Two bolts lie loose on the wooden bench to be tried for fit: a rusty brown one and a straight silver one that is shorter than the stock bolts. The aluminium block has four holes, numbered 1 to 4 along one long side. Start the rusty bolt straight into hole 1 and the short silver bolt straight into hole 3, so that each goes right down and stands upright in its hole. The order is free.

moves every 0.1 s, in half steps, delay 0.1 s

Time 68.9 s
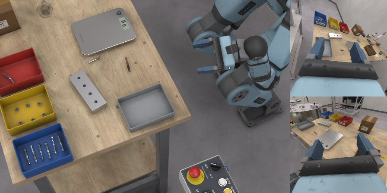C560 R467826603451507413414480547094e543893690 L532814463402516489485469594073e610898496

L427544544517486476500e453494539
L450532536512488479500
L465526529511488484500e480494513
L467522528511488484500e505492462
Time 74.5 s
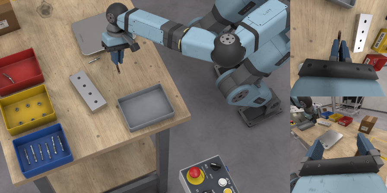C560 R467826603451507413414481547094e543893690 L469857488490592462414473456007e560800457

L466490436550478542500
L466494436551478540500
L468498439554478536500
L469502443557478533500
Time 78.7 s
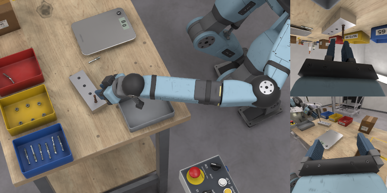C560 R467826603451507413414480547094e544893690 L458856460435571528449487415028e588824438

L496484543441536516500
L493488546440536512500
L492492550439538509500
L491498552440538506500
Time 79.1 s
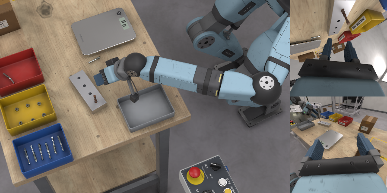C560 R467826603451507413414480547094e543894690 L458852469433573515433448447036e586818437

L489502551441538504500
L486504554440538499500
L486508554441538495500e457466527
L486510554441540494500e454462530
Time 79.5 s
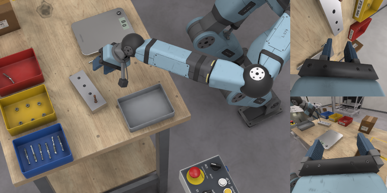C560 R467827603451507413414480547094e543894690 L455852481433574500426433498036e578813441

Re500500500 L486514554442540492500
L487518552443540488500
L486518548444540484500
L487524546447540481500
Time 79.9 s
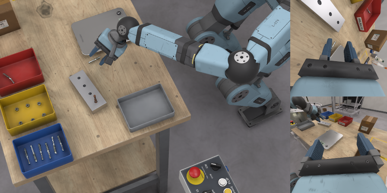C560 R467826603451507413414480547094e543894690 L452855493436576487429449548036e567805449

L487528546450540479500
L488534542457534482500
L489542538468524487500
L494542527484514491500
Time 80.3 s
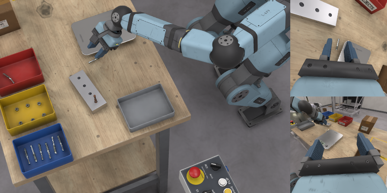C560 R467827603451507413414481547094e543894690 L449862503442577475444484581036e557801460

L497532516495504496500
L498520506
hold
L500500500500500500500
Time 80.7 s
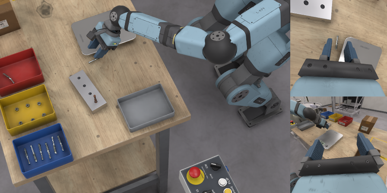C560 R467827603451507413414481547094e543894690 L448869507443578473448492585036e553804465

hold
hold
L500506500499500502477
L500512500499500504500
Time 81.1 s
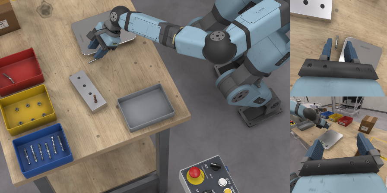C560 R467827603451507413414481547094e543894690 L448869507443577472448492585036e553804465

L502518501499500504500
L502520501497500503500e499504502
L500522500e499504504
L500522500
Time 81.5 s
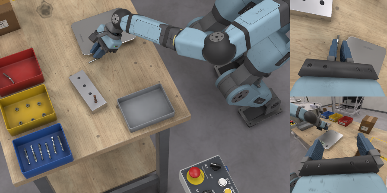C560 R467827603451507413414481547094e543894690 L448873507441575471449492585013e553806465

L500520500
L500518500
L500512500
L500506500
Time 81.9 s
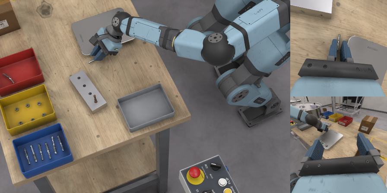C560 R467827603451507413414481547094e543893690 L448877507441575471448492585013e552808466

L500502500
hold
L500500500500500500487
L500500500
hold
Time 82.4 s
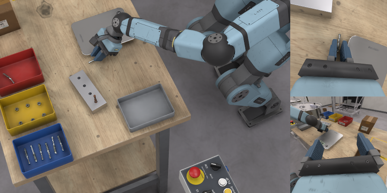C560 R467827603451507413414481547094e543893690 L448878507441575471448492585013e552809466

hold
hold
hold
L500486500
L499468498498502499500
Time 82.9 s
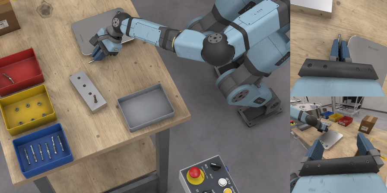C560 R467827603451507413414481547094e543893690 L448878507441575471448492585008e552809466

L497446489491510495500
Re498500499 L495432482480520490500e504444495
L496440478467532484500e500442500
L495458480457542482500e498446506
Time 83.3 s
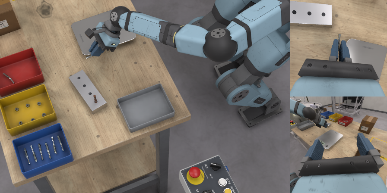C560 R467827603451507413414481547094e543893690 L448865504441575469459505591008e553801465

L493472479454546478500
L494476477453546476500
L496480476453546474500
L495482476454544472500
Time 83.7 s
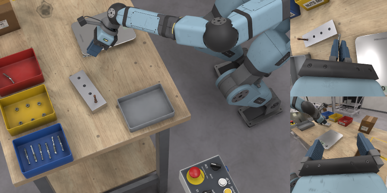C560 R467827603451507413414481547094e543893690 L446859499442573463496542591008e553790467

L495484476454544472500
L495486476454546472500
L495490474456544471500
L495492474457544469500e495472517
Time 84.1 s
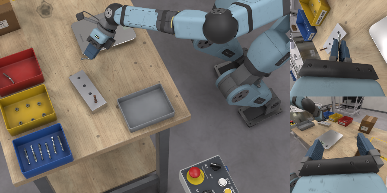C560 R467827603451507413414481547094e543893690 L445856494444571457536567565008e552783469

L493494473456544466500e497486512
L493496473456542466500e499504502
L495500474457542467500e498506501
L495502474458544465500e499512498
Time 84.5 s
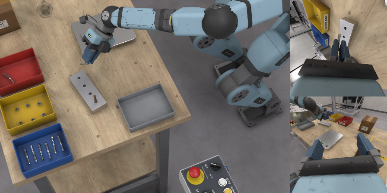C560 R467827603451507413414481547094e543894690 L444855488447570452569569524008e551781472

L495504476457542463500e497508503
L496506476459542463500e495510503
L495506480459542461500e495514503
L496508478459540461500e491512508
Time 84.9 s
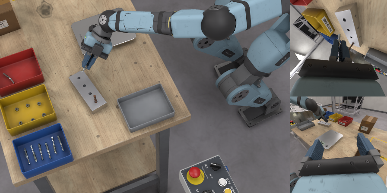C560 R467827603451507413414481547094e543893690 L443856482450568446586546479008e550783472

L495510480462538460500e495520503
L497514482465536461500e495520503
L497524482471530469500e491514510
L496530484479520479500e494520507
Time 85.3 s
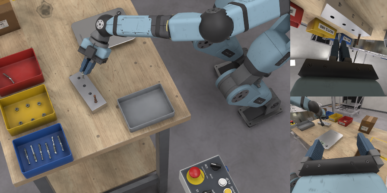C560 R467827603451507413414481547094e543894690 L442858478454566441583510446008e549787473

L498530493491510489500e502532494
L501524496e502526492
L501512498500500500500e501514496
hold
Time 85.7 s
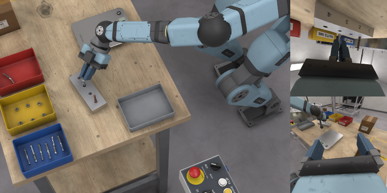C560 R467827603451507413414481547094e543894690 L442864476455566440580500440008e548792473

hold
hold
hold
L500502500
L499504502
